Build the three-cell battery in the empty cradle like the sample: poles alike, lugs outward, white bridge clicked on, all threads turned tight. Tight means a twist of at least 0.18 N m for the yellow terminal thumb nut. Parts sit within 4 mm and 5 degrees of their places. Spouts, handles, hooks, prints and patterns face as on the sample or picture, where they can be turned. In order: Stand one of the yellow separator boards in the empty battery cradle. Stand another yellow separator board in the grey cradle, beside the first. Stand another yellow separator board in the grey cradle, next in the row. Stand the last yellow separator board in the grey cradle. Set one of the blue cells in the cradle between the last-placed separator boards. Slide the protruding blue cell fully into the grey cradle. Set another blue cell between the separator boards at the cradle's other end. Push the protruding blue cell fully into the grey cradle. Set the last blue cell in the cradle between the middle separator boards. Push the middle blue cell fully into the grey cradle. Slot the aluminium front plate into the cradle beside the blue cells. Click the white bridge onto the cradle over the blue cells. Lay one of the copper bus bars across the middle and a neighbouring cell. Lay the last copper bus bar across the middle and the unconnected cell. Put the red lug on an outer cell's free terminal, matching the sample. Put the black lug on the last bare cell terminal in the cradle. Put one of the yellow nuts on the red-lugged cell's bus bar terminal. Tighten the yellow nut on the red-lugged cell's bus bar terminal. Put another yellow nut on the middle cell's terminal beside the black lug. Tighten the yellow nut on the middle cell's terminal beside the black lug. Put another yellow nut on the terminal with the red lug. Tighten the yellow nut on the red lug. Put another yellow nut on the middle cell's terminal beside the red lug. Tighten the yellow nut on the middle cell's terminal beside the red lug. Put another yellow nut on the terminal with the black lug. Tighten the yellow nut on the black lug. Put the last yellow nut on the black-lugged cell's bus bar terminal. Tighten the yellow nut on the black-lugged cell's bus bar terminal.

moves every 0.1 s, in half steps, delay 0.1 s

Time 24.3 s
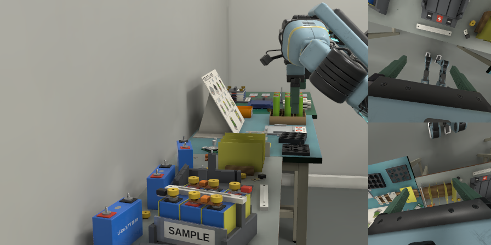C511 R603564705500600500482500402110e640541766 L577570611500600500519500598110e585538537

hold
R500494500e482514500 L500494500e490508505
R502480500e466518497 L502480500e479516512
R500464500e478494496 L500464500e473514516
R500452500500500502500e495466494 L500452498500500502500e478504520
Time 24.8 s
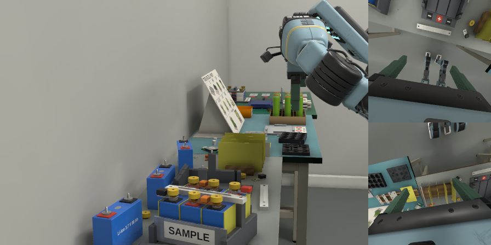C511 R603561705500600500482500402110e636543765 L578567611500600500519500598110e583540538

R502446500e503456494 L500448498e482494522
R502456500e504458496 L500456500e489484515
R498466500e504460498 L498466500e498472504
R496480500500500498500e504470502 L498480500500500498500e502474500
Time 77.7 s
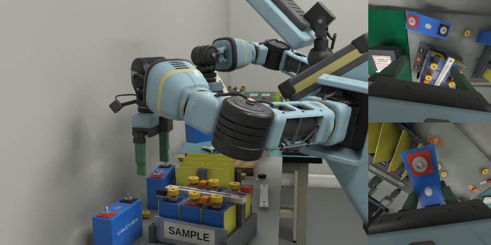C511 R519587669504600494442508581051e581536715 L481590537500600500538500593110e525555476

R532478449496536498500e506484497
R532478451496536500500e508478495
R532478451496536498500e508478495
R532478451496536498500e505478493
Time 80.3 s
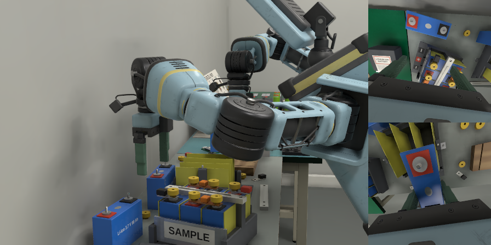C511 R539591637496599485519515597051e582526711 L481590537500600500538500593110e525555476

R502510502e500504502
R502504504e502504504
R503496508e507502505
R503492510498500502500e511500507
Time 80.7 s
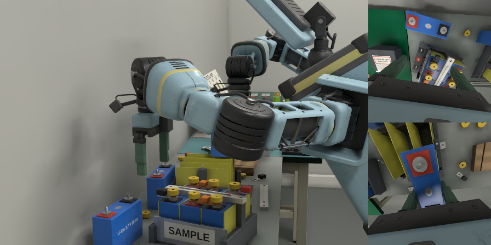C511 R539595638497599485519515597051e581528711 L481590537500600500538500593110e525555476

R503492508e511496505
R502492502504500500500e499490494
R502492498510500499500e488486481
R499496494514502499500e481482472
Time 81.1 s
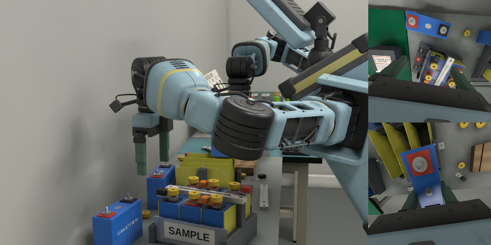C511 R540595639497599486519515597051e582527712 L481590537500600500538500593110e525555476

R499496494516502499500
R499500494516502497500
R497502494514500497500
R500512496508500499500
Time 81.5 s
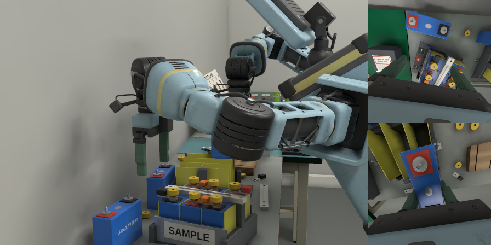C511 R539597638499600496519504598051e578524706 L481590537500600500538500593110e525555476

R500522496e487504487
R502532496e487512493
R502540498e485516491
R502546498e484524495
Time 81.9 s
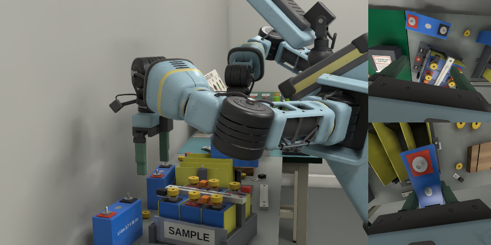C511 R539603637499600500520500598051e574526703 L481590537500600500538500593110e525555476

R500548500e484524495
R500540500e485518491
R500528500e489516495
R500516500e494510497
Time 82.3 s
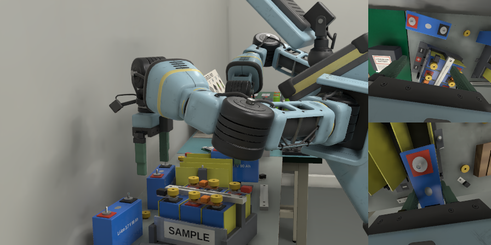C511 R539615637499600500519500598051e570531702 L481590537500600500538500593110e525555476

R502510500e496508496
R502500500e500500498
Re500496496
R500490500500500500500
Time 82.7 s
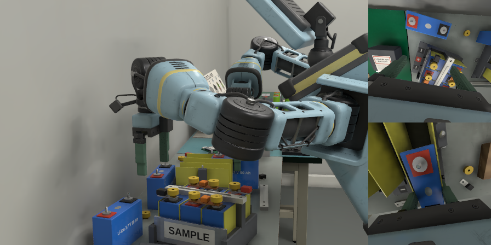C511 R539619637499600500519500598051e569533702 L481590537500600500538500593110e525555476

hold
R500500500500500500510
hold
R502500500
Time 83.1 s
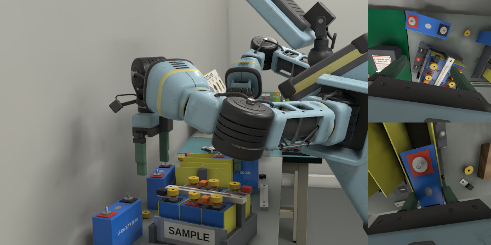C511 R539619637499600500519500598059e569533702 L481590537500600500538500593110e525555476

hold
hold
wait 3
R500502500
hold
